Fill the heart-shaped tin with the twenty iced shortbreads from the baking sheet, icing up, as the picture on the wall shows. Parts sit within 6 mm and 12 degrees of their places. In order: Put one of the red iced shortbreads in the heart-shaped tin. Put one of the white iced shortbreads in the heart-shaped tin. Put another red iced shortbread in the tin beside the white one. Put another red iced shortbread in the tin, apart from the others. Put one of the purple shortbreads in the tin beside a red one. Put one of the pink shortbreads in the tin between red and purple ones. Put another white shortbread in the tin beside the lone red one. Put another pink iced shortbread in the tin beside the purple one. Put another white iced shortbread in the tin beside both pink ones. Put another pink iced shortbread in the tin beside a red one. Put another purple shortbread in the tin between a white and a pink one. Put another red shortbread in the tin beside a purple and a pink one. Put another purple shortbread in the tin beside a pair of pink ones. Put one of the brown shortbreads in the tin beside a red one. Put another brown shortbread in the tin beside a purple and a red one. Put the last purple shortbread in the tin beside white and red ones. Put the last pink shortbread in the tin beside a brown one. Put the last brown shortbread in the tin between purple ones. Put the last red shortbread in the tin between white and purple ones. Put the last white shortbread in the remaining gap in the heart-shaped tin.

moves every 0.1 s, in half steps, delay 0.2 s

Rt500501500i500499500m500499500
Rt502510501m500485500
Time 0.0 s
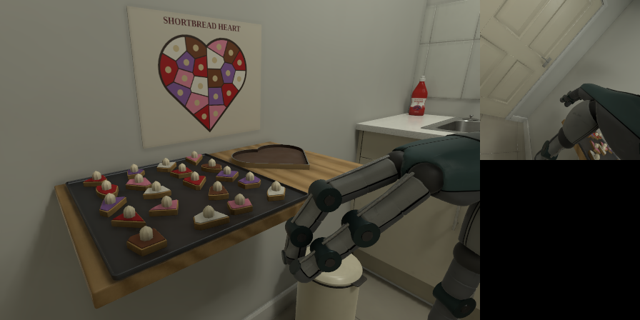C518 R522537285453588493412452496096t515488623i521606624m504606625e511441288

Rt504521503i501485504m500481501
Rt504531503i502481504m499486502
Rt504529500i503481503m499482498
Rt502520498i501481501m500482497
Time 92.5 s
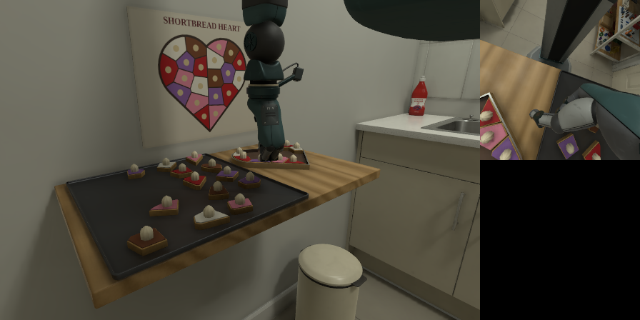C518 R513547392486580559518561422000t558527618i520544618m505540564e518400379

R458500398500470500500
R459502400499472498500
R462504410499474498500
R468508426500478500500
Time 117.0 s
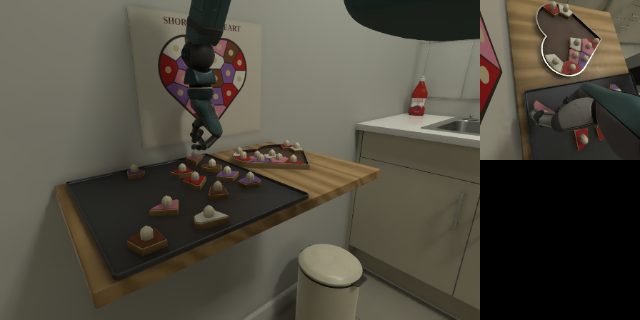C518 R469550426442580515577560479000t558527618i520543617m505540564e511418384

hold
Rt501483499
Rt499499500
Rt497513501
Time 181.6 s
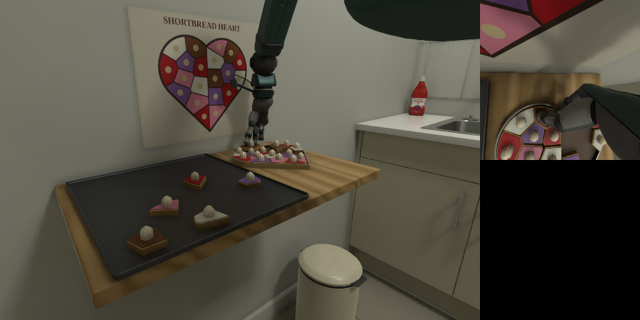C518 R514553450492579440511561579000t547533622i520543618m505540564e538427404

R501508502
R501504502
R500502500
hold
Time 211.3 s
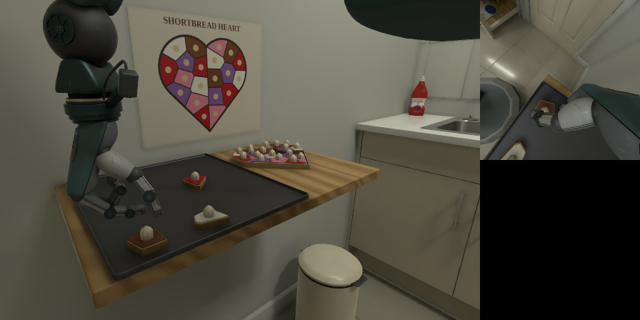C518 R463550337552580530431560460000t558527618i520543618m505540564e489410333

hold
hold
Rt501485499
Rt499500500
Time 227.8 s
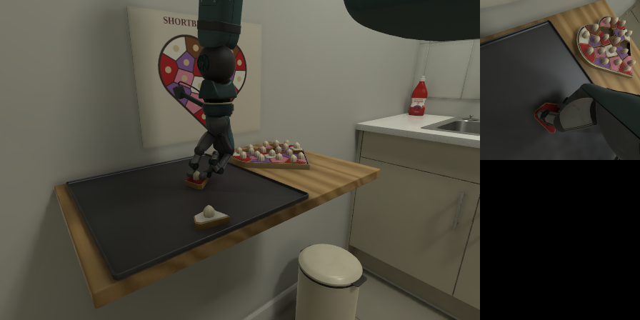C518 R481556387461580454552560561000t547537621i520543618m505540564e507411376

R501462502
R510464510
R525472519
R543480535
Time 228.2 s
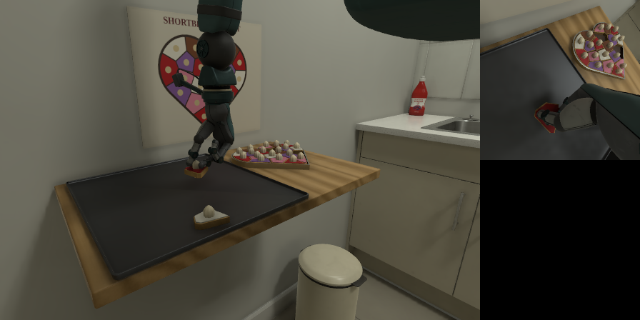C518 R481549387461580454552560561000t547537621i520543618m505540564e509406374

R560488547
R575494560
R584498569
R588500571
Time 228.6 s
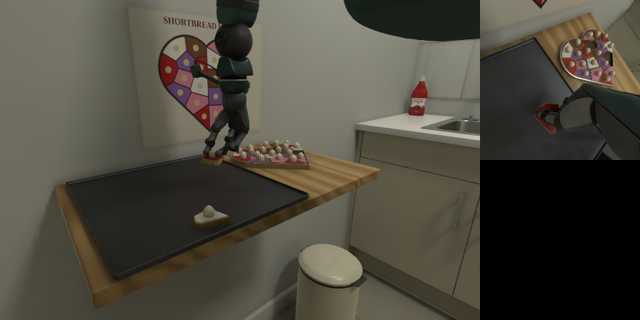C518 R490545394461580454552560561000t547537621i520543618m505540564e516402379

R588500571
R588500571
R590500569
R590500569
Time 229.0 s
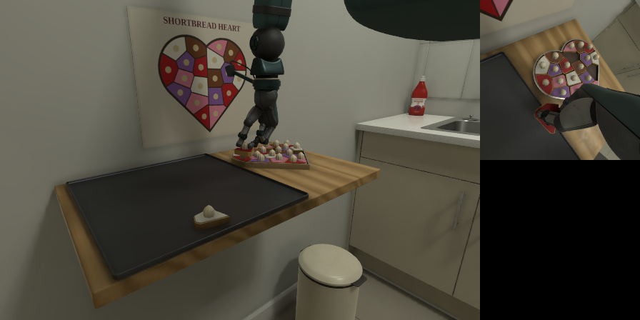C518 R511545411461580454552560561000t547537621i520543618m505540564e530402389

R588500571
R588500571
R586500570
R577502562
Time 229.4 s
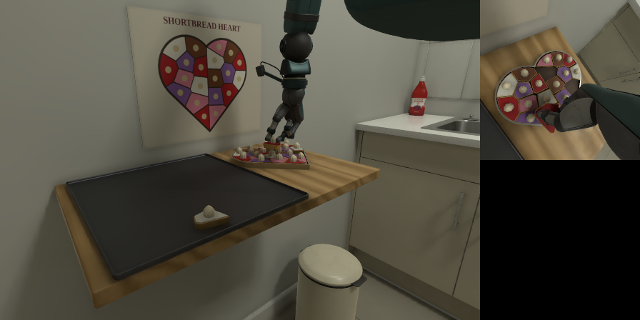C518 R530545426461580454552560561000t547537621i520543618m505540564e545404396

R565506551
R546512535
R527516522
R511510511
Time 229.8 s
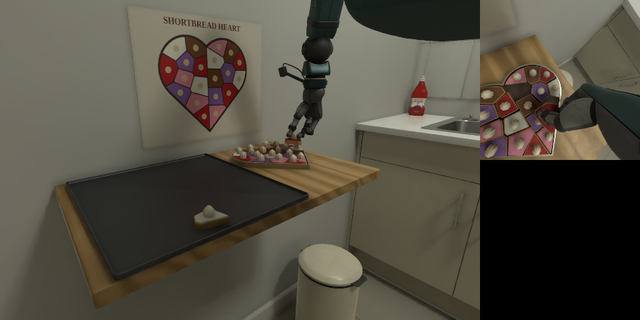C518 R546546438461580454552560561000t547537621i520543618m505540564e557408401

R502504503
hold
hold
R497506500502498499500
R496514501502494499500
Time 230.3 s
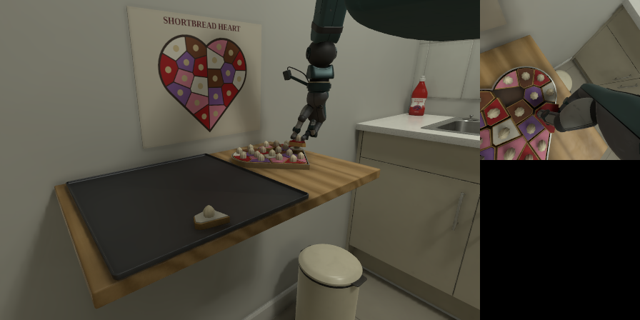C518 R548547440461580454552560561000t547537621i520543618m505540564e560410403

R497522500
R500526500500498500500
R500524500
R500520500
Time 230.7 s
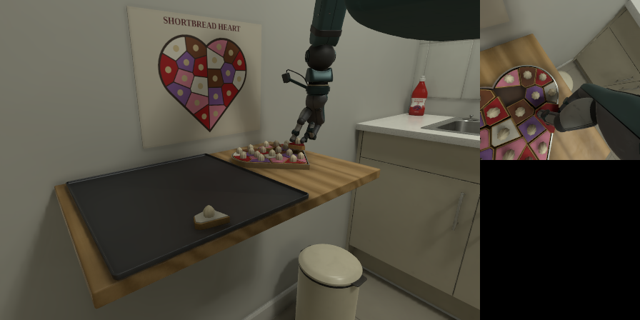C518 R548550440462580453550560562000t547537621i520543618m505540564e559413404

R500516500
R500512500
R502510499
R502506499
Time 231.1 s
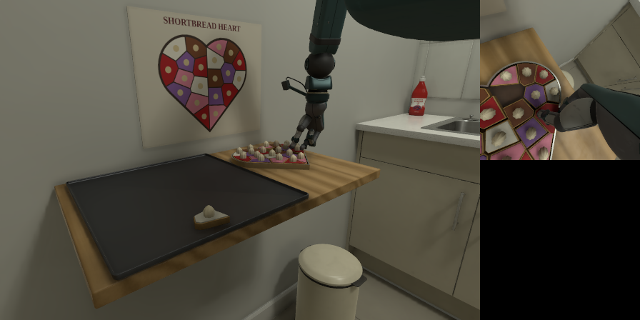C518 R548554440462580453550560562000t547537621i520543618m505540564e559417405

R500502500
hold
hold
Rt503499499
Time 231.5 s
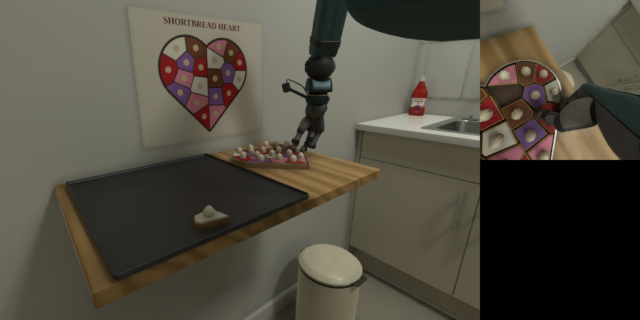C518 R548556440462580453550560563000t547537621i520543618m505540564e559418405

hold
Rt503499499
Rt503499499
hold
Rt502499499
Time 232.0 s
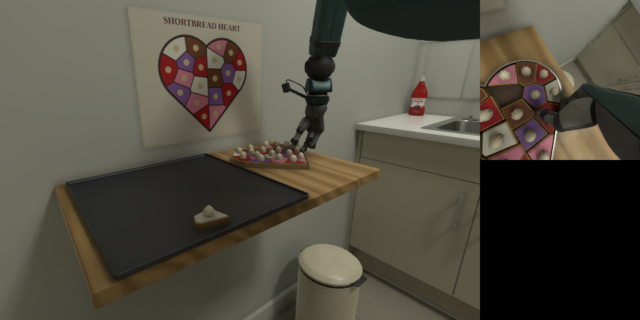C518 R548556440462580453550560562000t551536620i520543618m505540564e559418405

hold
Rt500498500
Rt500498500
hold
Rt500498500
hold
Rt505494499
R502498499
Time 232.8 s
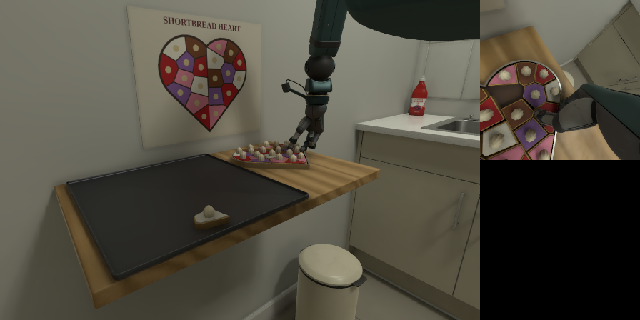C518 R548556440462580453550560562000t553533619i520543618m505540564e559418405

R503496498
R502488499
R502478499
R500470500
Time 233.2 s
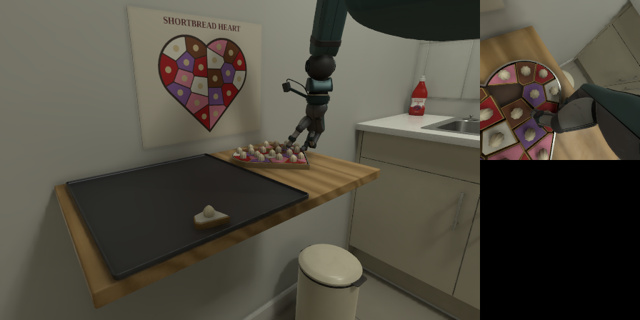C518 R548556440462580453550560562000t558528618i520543618m505540564e559417405

R499466498
R493474488500502500500
R486482475500506500500
R474490457500510500500
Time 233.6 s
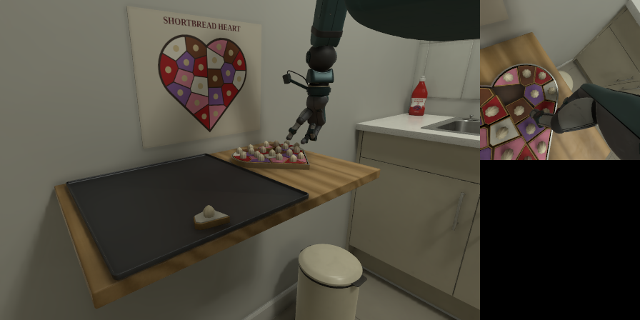C518 R548549440462580454550560563000t558527618i520543618m505540564e559412403

R465492439500512500500
R455496423500516500500
R449498413497518500500
R447500410497520500500
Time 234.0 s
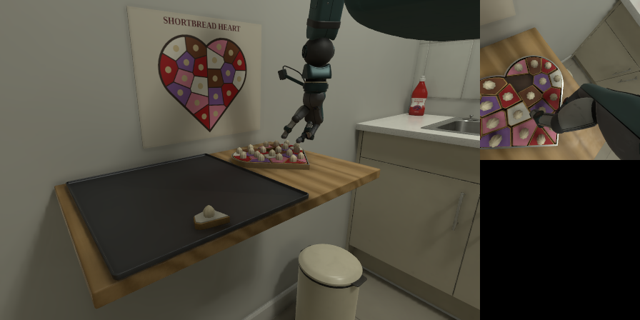C518 R543547431459580456554560559000t558527618i520543618m505540564e556407400

R448500408500520500500
R448500408500520500500
R448500408500518500500
R447500410500518500500
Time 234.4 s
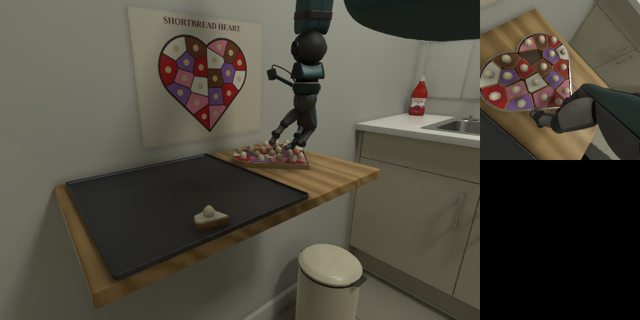C518 R531547412453580462562560551000t558527618i520543618m505540564e546402395

R447500410500520500500
R446500408499520498500
R446500408499520498500
R447500410500518500500
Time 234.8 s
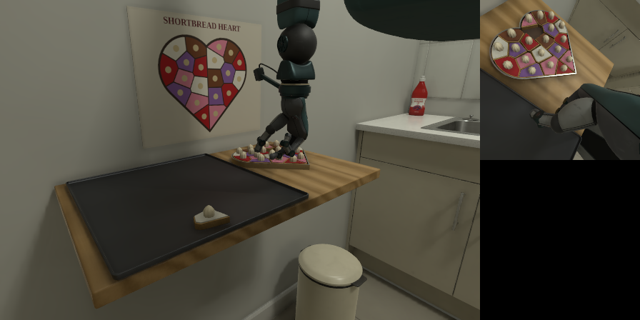C518 R520547393448580470568560541000t558527618i520543618m505540564e532400389

R448500408500518500500
R448500408500520500500
R446500408500520500500
R447500410500520500500
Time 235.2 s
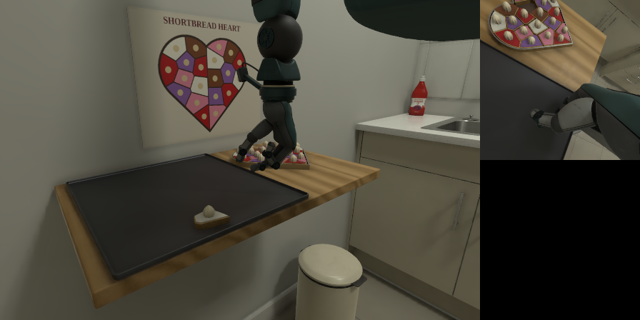C518 R507547371444580478574560530000t558527618i520543618m505540564e515400376

R448500411500520500500
R453502420500516500500
R461506434500514500500
R471514454500510500500
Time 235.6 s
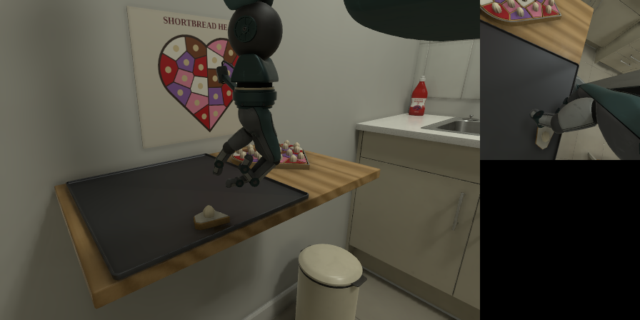C518 R495547352441580486578560519000t558527618i520543618m505540564e500400355

R483518472500506500500
R493514488
hold
hold
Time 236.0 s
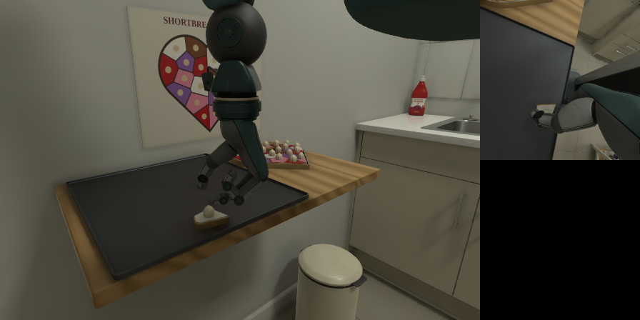C518 R490550343441580490579560513000t558527618i520543618m505540564e494402342

hold
hold
Rt500486500
Rt499501501
Rt497513501
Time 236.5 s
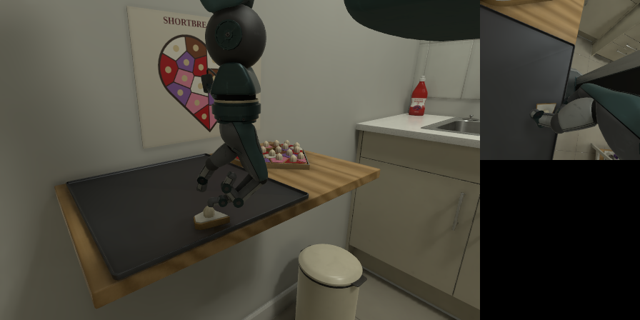C518 R490551343441580490579560514000t558527618i520543618m505540564e494403342

hold
Rt498510500
Rt499503500
hold
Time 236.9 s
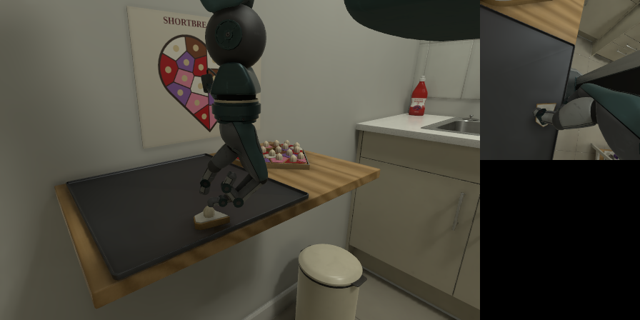C518 R490551343441580490579560514000t556535619i520543618m505540564e494403342

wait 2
R499506498t500498500
R499516498
R500522500
R501524502
R500520500
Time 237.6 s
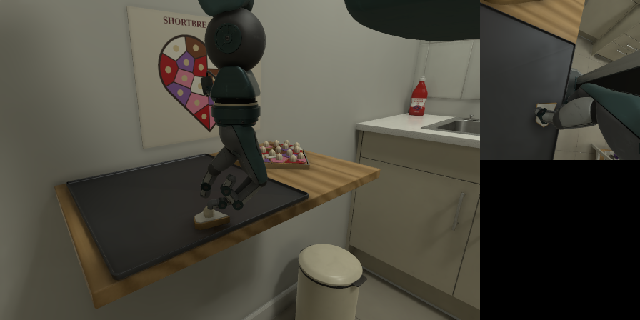C518 R490552343441580490579560514000t555535619i520543618m505540564e493405342

R500514500t500501500
hold
hold
hold
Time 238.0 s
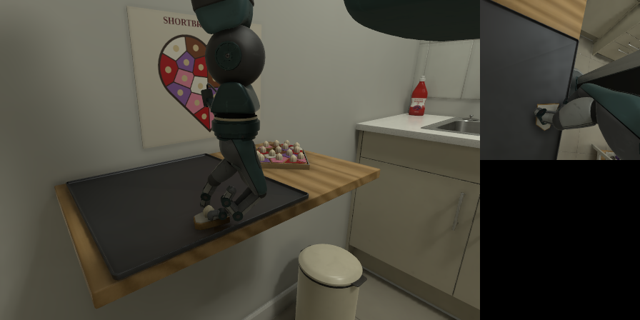C518 R490556343441580490579560514000t555535619i520543618m505540564e491409342

Rt496498501
hold
Rt496500501
Rt496502501
Rt496502501
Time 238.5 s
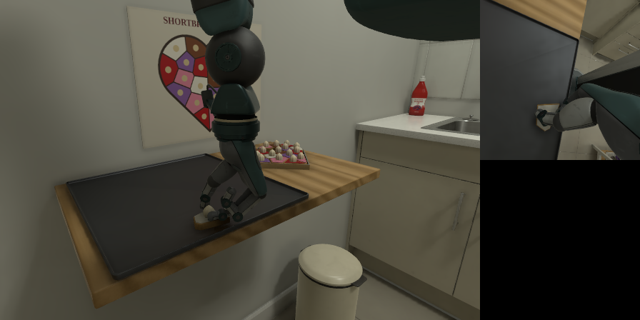C518 R490556343441580490579560514000t552534620i520543618m505540564e491409342

Rt496502501
Rt496502501
hold
Rt497503500
hold
Rt497504500
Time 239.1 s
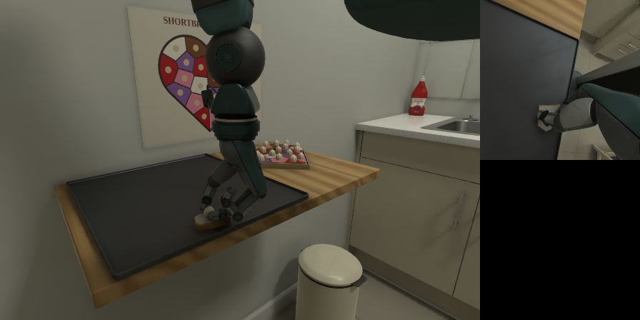C518 R490556343440580490579560514000t548536621i520543618m505540564e491409342

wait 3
R503500500
R503498500
R500494500
R500486500
R500478500
R500468500
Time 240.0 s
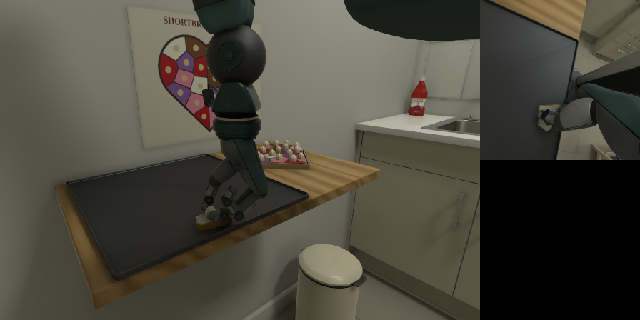C518 R490556343441580490579560514000t547537621i520543618m505540564e491409342

R500462503
R504466515500492500500
R508472529500480500500
R515480554500462500500
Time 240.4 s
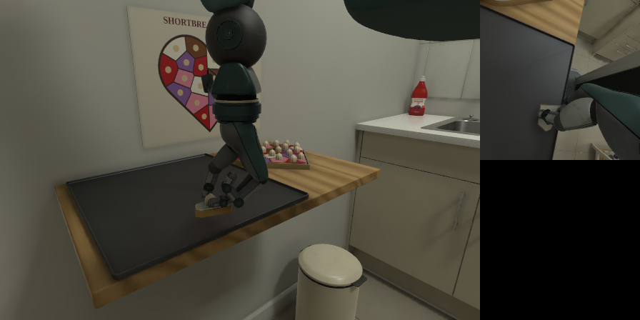C518 R490549343441580490579560514000t547538621i520543618m505540564e494402342

R518488578500448500500
R522494597500436500500
R525498607500428500500
R528500610500422500500
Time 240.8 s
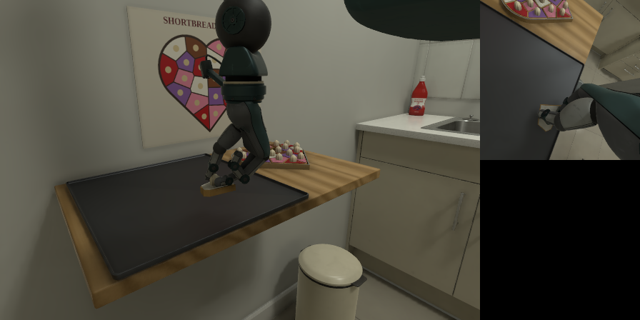C518 R493545353445580475573560533000t547538621i520543618m505540564e502397354

R527500609500422500500
R525500607500422500500
R524500608500422500500
R524500608501422502500
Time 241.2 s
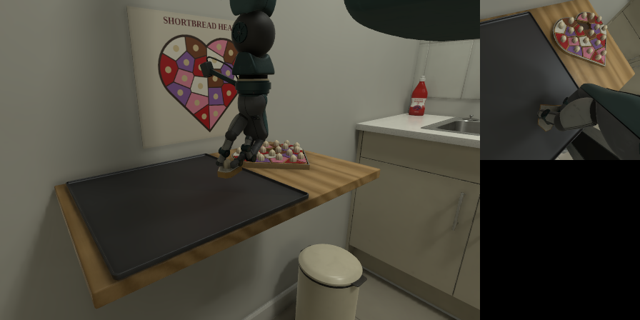C518 R499545376467580450545560566000t547538621i520543618m505540564e515398374

R524500606501424502500
R525500603500424500500
R523500604500422500500
R523500604501422502500
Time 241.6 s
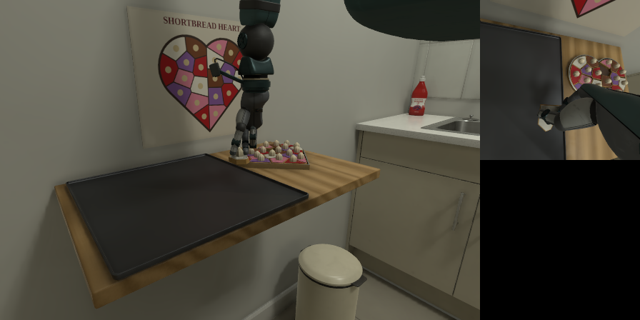C518 R506545398499580440502560580000t547538621i520543618m505540564e525401385

R525500603501422502500
R525500600500422500500
R527500599500422500500
R527500599501422502500
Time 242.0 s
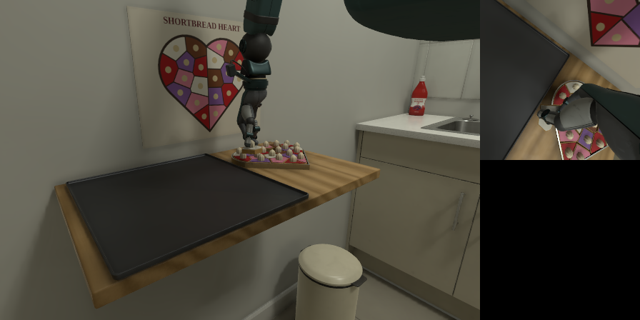C518 R512545421532580449458560568000t547538621i520543618m505540564e531408393

R527500596501424502500
R524502586500432500500
R521506572500444500500
R515512552501458502500
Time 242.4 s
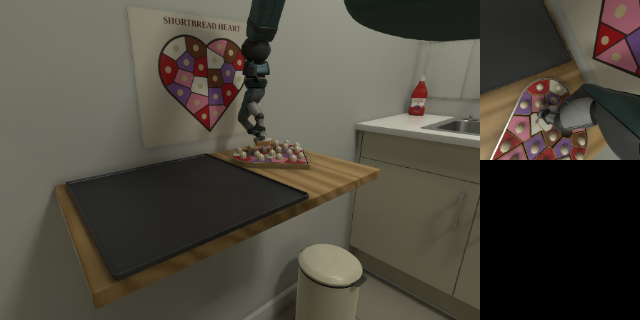C518 R519545443554580474428560534000t547538621i520543618m505540564e535417399

R509514531501474502500
R504510515501488502500
hold
hold
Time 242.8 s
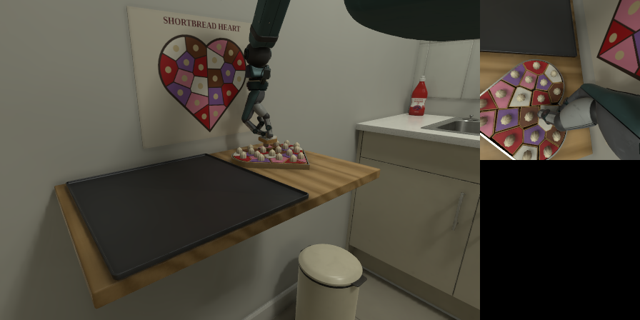C518 R523547456560580492421560510000t547538621i520543618m505540564e537425403

R499500498500500500500
R499502498500498500500
R499506498500492500500
R499514496500486500500
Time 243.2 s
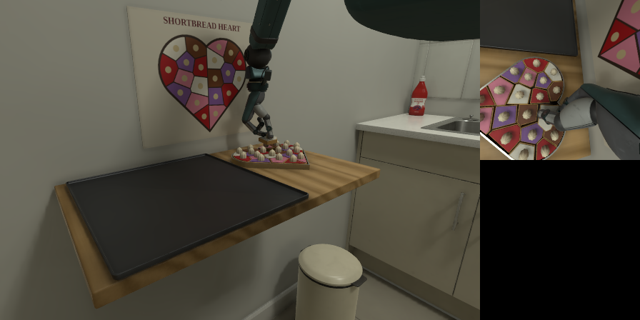C518 R523547456560580493421560509000t547538621i520543618m505540564e537425403

R499522496500488500500
R499524498
R500524500
R500522500
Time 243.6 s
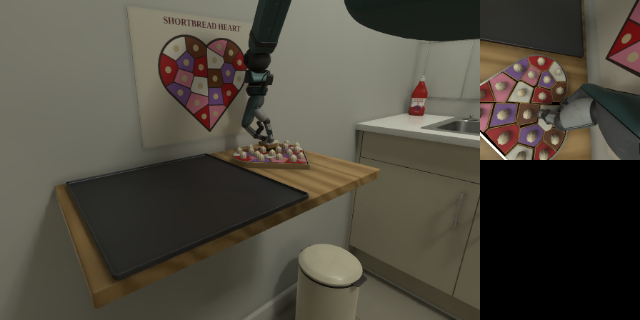C518 R523551456560580498420560503000t547538621i520543618m505540564e536427403

R500516500500498500500
R498512501
R498508501
R500506500
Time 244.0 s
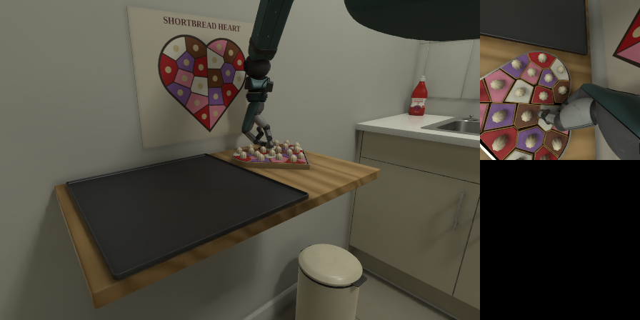C518 R523555456560580498420560502000t547538621i520543618m505540564e536431404

hold
hold
hold
Rt503499499
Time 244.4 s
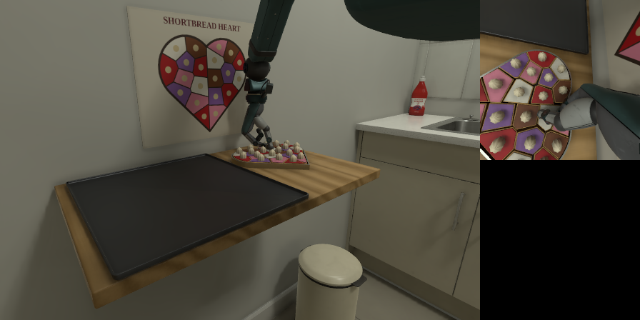C518 R522556456560580498420560502000t547538621i520543618m505540564e536432404

hold
Rt503499499
Rt503499499
Rt503499499
Rt503499499
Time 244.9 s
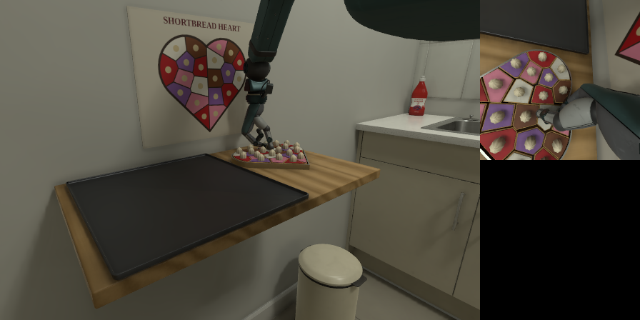C518 R523556456560580498420560502000t551537620i520543618m505540564e536432404

Rt502499499
Rt503499499
Rt502498499
Rt502498499
Rt501498500
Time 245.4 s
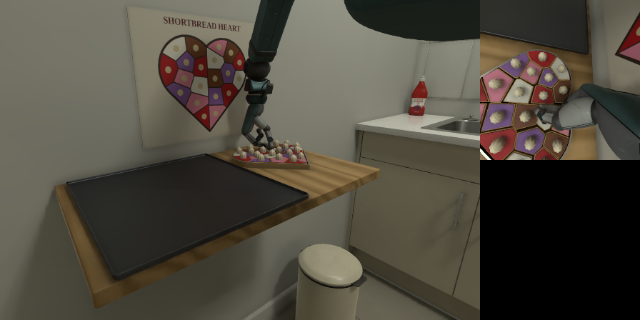C518 R523556456560580498420560502000t555535618i520543618m505540564e536432404

Rt501498500
Rt504495499
R498498501t503495499
R500494503t501496500
R500488503i500501500
R501480502t499499501
